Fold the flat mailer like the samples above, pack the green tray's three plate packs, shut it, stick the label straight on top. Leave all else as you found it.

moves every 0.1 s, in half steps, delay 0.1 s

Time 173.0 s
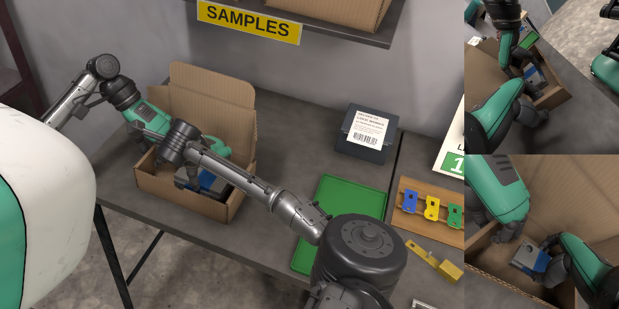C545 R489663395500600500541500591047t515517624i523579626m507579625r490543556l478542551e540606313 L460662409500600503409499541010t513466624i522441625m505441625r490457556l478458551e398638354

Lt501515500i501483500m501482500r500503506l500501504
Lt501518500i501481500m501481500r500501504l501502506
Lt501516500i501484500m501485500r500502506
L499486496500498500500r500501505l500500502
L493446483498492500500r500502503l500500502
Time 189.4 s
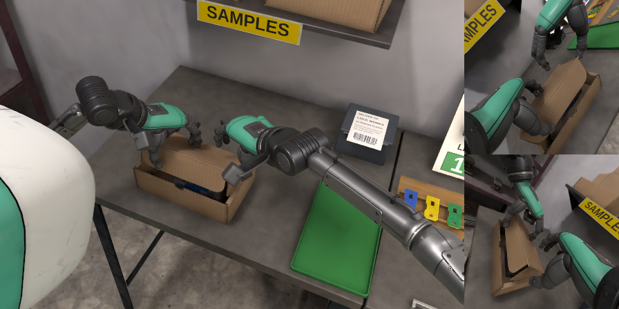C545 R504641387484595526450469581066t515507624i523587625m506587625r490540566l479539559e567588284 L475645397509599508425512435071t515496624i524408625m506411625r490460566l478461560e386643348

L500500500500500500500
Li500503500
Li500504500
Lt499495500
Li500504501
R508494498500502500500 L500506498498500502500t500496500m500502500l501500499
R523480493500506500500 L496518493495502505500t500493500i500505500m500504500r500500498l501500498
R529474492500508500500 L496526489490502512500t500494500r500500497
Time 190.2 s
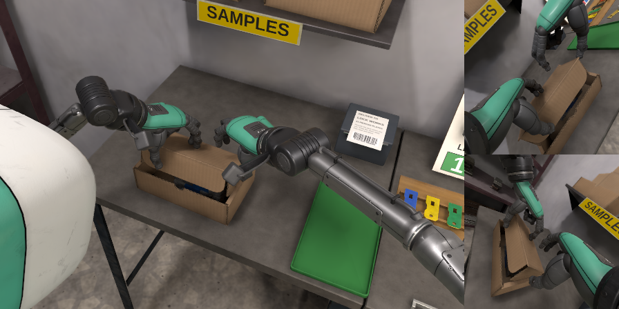C545 R504640387484595526450469581066t515507624i523587625m506587625r490540566l479539559e567588283 L475645397509599508425512435071t515496625i524409626m506411625r490460566l479461560e386643348

R519484494 L495530487484502520500l500500497
R506496499 L498524488479502527500t499492500i500507500m500505500r500500497
L498522488475502529500t499492500r500500497l500500498
L498518490478502525500t498494500i500506500m500505500r500500497l500500498
L499510494t499504500i500501501m500498501r500500504l500500502
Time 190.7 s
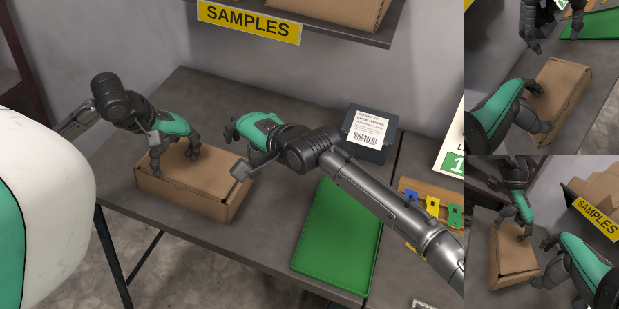C545 R508637386485595527453469583066t515507624i523587625m506587625r490540566l479539559e569587280 L474650394494600495424492435063t516490625i524412625m506414625r490460562l479460556e391641351

L499504496495500507500t499507500i500498501m500495501l500500502
Lt500506500i500497501m500494501r499499504
Lm500494500r500500502l500500502
Lr500500501
hold
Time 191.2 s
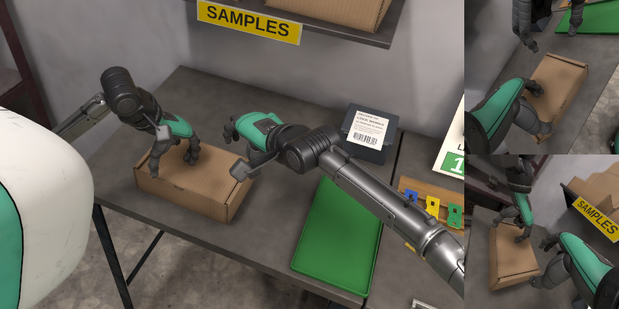C545 R508637385485595527453469583066t515507624i523587625m506587625r490540566l479539559e568587280 L474650393489599490425485435069t515495625i523411626m506412625r490460565l478460558e393639353

R502500502 L500508500i501498500m501496500
hold
R503500504 Li501498499
hold
hold
Li501498500
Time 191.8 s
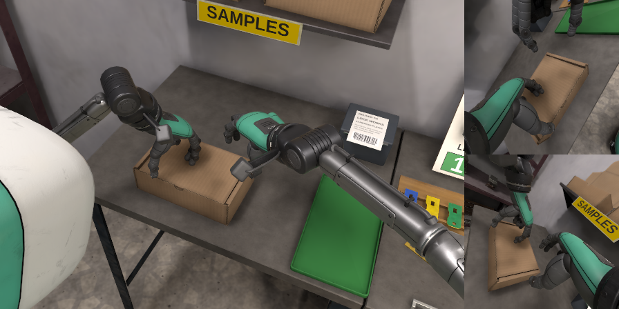C545 R508637386485595527453469583066t515507624i523587625m506587625r490540566l479539559e568587280 L474651393489599490425485435070t515496625i524411625m507410625r490460566l478461559e393639353

R504500501t500502500i500497500m500498500 L500504500498502500500t500499500i500502500m500501501
R526506507504512497500t500508500i500492500m500492500 L497480507500514500500t500493500i500509501m500508501
R554512514507528493500t500512500i500488500m500488500 L493452516500528498500t500489500i500513501m500512501
R567516519511536492500t500512500i500488500m500488500 L487448527500536498500t500489500i500512500m500512500
R569516519511536494500t500510500i500488500m500488500 L480468533500536498500t500490500i500511500m500512500
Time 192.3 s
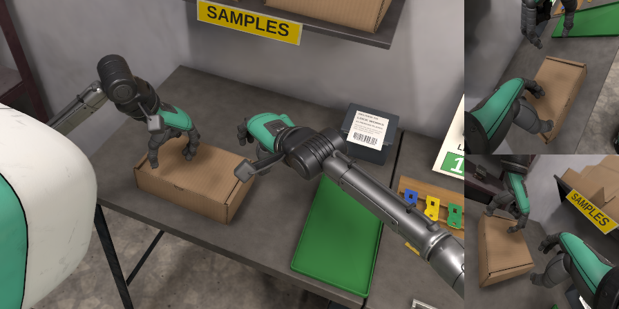C545 R516639388491595531462468587048t515515624i523578625m506578625r490540566l479539559e569587279 L473645395488599492417486445054t515488625i524421626m507419626r490460566l478461559e393637354

R569518517513536495500t500509500i500495500m500495500 L474488534500536500500t500491500m500512500
R567516517518536496500t500502500i500495500m500495500 L472492534500538500500t500490500i500506500m500505500
R566518515520536498500t500503500i500497500m500497500 L475492536500538498500t500492500i500505500m500505500
R567516517520534498500i500499500m500499500 L475494536500538498500t500494499i499506499m500504499r500500499
R566516515522532500500t501512498i500495499m500495499r500501498l500500499 L475494536500536500500t500499500i500502500m500502500r499500500
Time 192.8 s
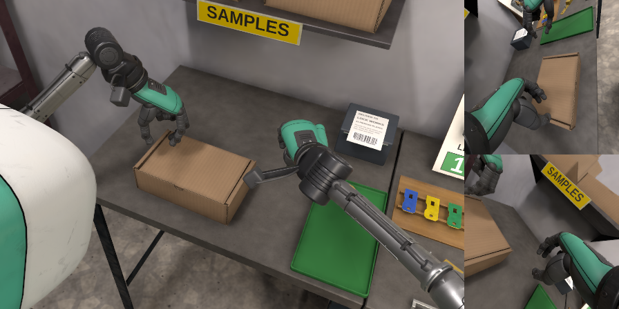C545 R533643393505590544489457589030t515524625i523568625m506569625r490540566l479539559e570596275 L467642404487599496404486475029t515475625i524432626m507431626r490460566l478461559e392632358

R564516516526530499500t500501500i500499500m501500500r500500499l500499500 L474494534500536500500t500495499i500503499m500503499r500500499
R564518516529530500500t500510498i500494499m500495499r500500498l500500499e494548489 L474494534500538500500t499500500i500499500m499500500r500500501
R564518516529528500500t499496501i500501501m500501501r500500501l500500501 L474494532500536500500
R565518517531526500500 L482496522500524500500t500502500m500499500
R565520517532524498500 L492498510500510500500t500501500
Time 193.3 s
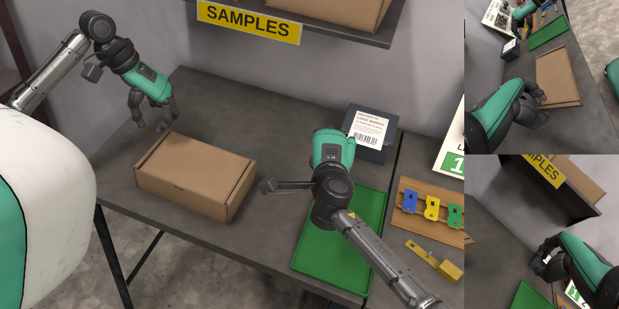C545 R548646397517579559509440579018t515532623i523564625m506565625r490540565l478539559e569608271 L461640412486599500401486504024t515472624i523434625m506434625r490460566l478461559e392626362

R567520517534520497500
R566518515536518497500 Lr500500499
R569520517536516495500e475550509
R567520517535512493500e473544518
R545514511525508493500
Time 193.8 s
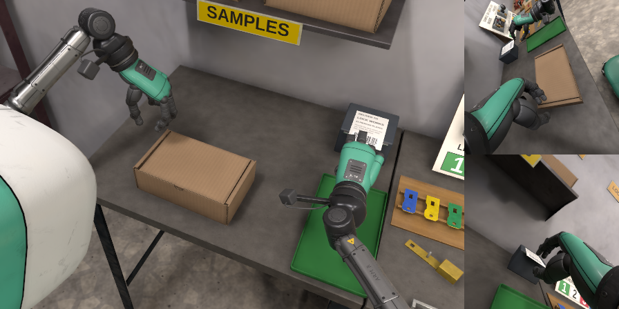C545 R568651403531557576520418553026t515526625i523567626m506567626r490540566l478539560e564622272 L460640413486599501401486508025t515473624i523433625m506433625r490460566l478461559e393625363

R517506505
hold
hold
hold
hold
hold
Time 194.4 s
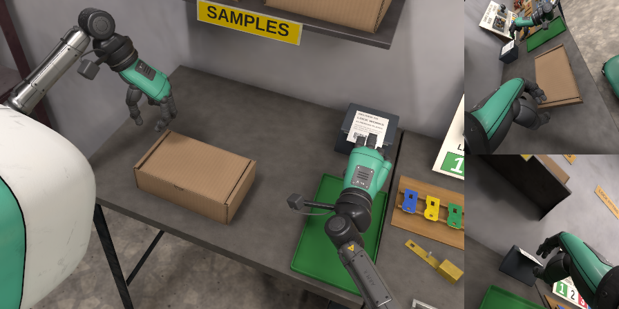C545 R572652404534550580520413546026t515526625i523567626m506567626r490540566l478539560e561626274 L460640413486599501401486508025t515473624i523433625m506433625r490460566l478461559e393625363

R498498498 L502500500
hold
R500498498 L502500500
hold
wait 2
R508504519
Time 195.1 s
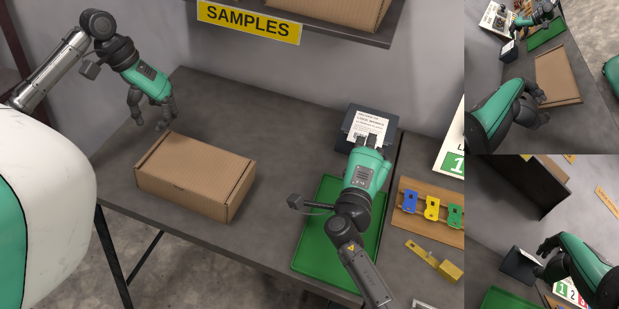C545 R571652404534550580520413546026t515526625i523567626m506567626r490540566l478539560e562626274 L460640413486599501401486508025t515473624i523433625m506433625r490460566l478461559e393625363

R517510535
R519510543
R516506540
R513500534
R512498530
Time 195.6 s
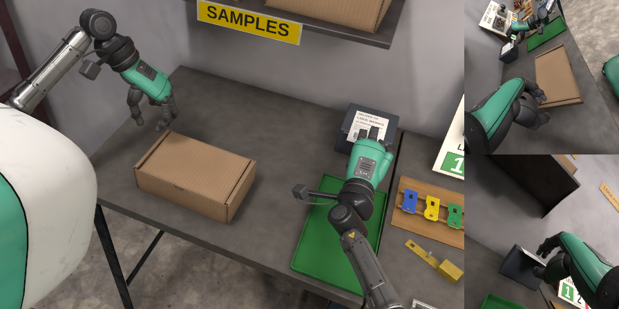C545 R575654412534550580520413546026t515526625i523567626m506567626r490540566l478539560e558627281 L460640413486599501401486508025t515473624i523433625m506433625r490460566l478461559e393625363

R510498518
R504500507
hold
hold
Rt500506500i500494500m500494500
hold
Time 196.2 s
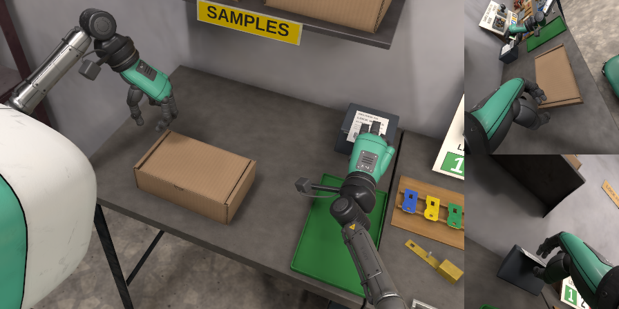C545 R577654416534550580520413546026t515526625i523567626m506567626r490540566l478539560e556627285 L460640413486599501401486508025t515473624i523433625m506433625r490460566l478461559e393625363

Rt500506500i500493500m500494500
Rt500505500i500493500m500494500
Rt500505500i500493500m500494500
Rt500505500i500493500m500494500
Rt500505499i500493499m500494499
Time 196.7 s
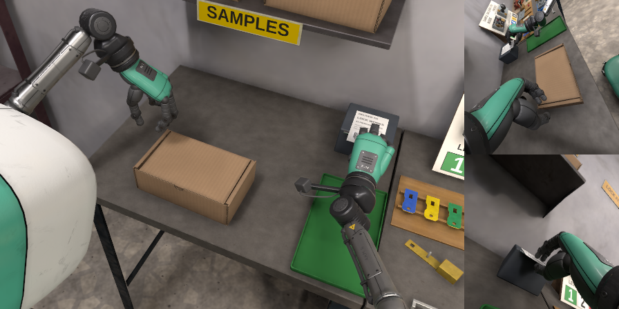C545 R577654416534550580520413546010t515534625i524558626m506559626r490540566l478539560e556627285 L460640413486599501401486508025t515473624i523433625m506433625r490460566l478461559e393625363

Rt500505499m500494499
Rt500505500i500498499
Rt500504499i499495498m500499499
R500492500t501512496i498492497m500496497r500500498l501500498
R500478500t502518492i497489496m499492495r500500497
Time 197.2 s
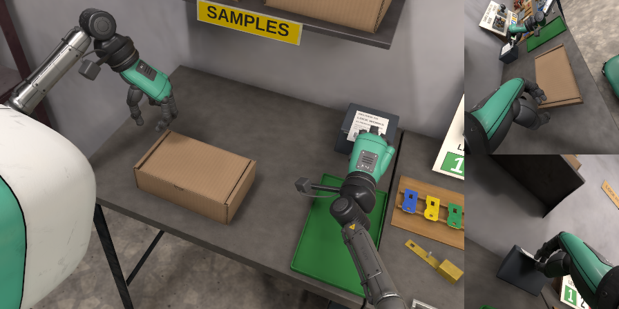C545 R577653416534550580520413546001t515537625i524553626m506553626r490540566l478539560e556627285 L460640413486599501401486508025t515473624i523433625m506433625r490460566l478461559e393625363

R500464498t502518492i496488495m499491495l501500497
R497452496t502517493i496488495m499491496r500500497l501500497e518480488
R496438491r500500497e525474483
R493422485l500500498e530468476
R492412481r500500497l500500498e531464471
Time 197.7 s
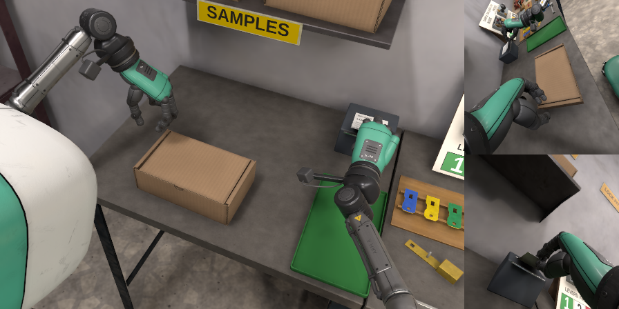C545 R576644415534550580520413546000t514541623i522551625m506552625r490540562l479539556e559623283 L460640413486599501401486508025t515473624i523433625m506433625r490460566l478461559e393625363

R492406479e529460472
R493426483500498500500r500500497l500501498
R496460491
hold
Rr499501498l500501498
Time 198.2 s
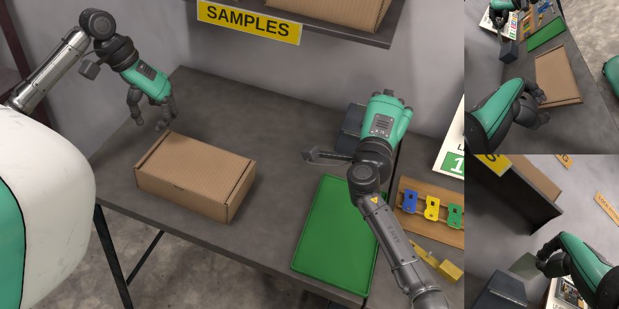C545 R575626411534550580519413546000t514541623i522551625m506552625r491540558l479540553e565616277 L460640413486599501401486508025t515473624i523433625m506433625r490460566l478461559e393625363

hold
R491498498
R454498493r500502499l500501499
R412500487500502500500
R387502484e493512507
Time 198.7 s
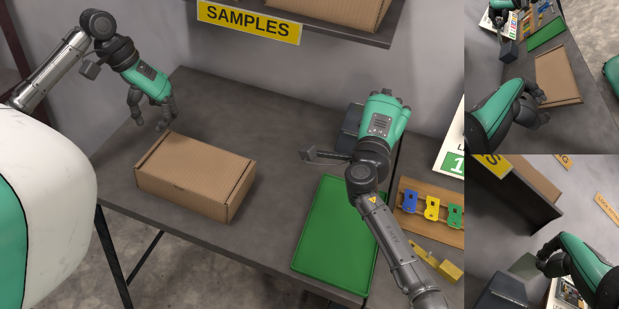C545 R572626411534550580519413546000t514541623i522551625m506552625r490541556l478541551e565616277 L460640413486599501401486508025t515473624i523433625m506433625r490460566l478461559e393625363

R382502483e489512515
R384500483e486516519 L500500502
R384500483500502500500e478520525
R384502483e474524532
R382498483e469524537
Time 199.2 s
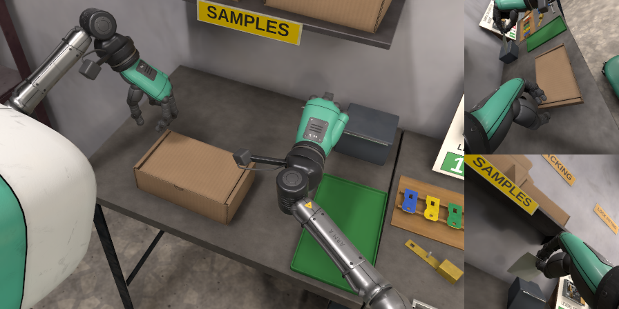C545 R546626407534550579520413546000t514541623i522551625m506552625r490543556l478542551e562620281 L460640414486599501401486508025t515473624i523433625m506433625r490460566l478461559e393625363

R384502483e465526540
R384500483e458526543
R384500483500502500500e450528545 L500498500
R384498483e444526548
R382502483e439526549
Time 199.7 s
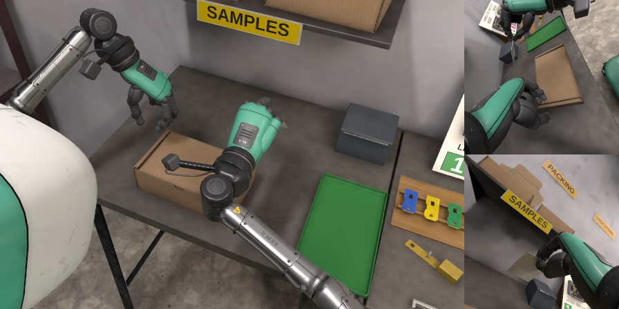C545 R514626402535550579520413546000t514541623i522551625m506552625r490543556l478542551e552627291 L460640414486599501401486508025t515473624i523433625m506433625r490460566l478461559e393624363

R389504484e436524546
R405512487e442522534
R428520488e452518524
R449532488
R465534487
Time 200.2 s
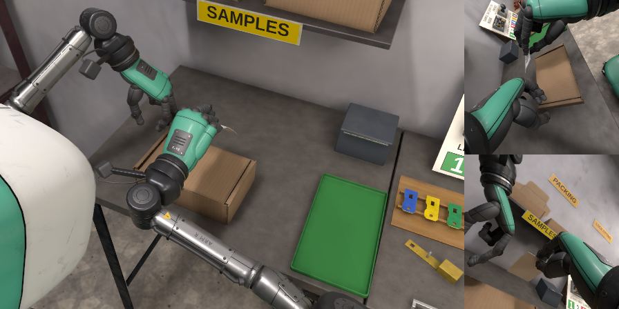C545 R488629398536550579520413546000t514541623i522551625m506552625r490543556l478542551e538632301 L460640414486599501401486508025t515473624i523433625m506433625r490460566l478461559e393624363

R476538484
R486538482
R487540478
R489538476
R489540476t502516494i499490496m499491495e496512491
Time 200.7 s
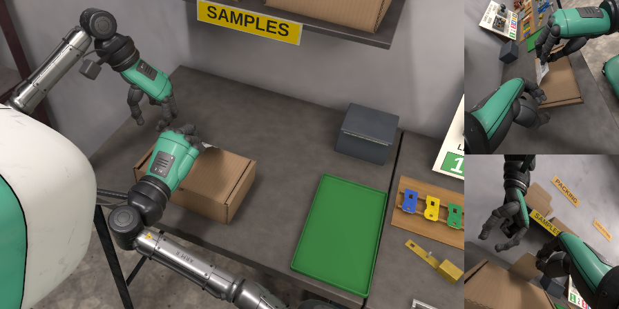C545 R482638393536550579520413545000t514541623i522551625m506552625r490543556l478542551e533637299 L460640414486599501401486508025t515473624i523433625m506433625r490460566l478461559e393624363

R489540478e496510493
R492542481
R493540483
R496526489
hold
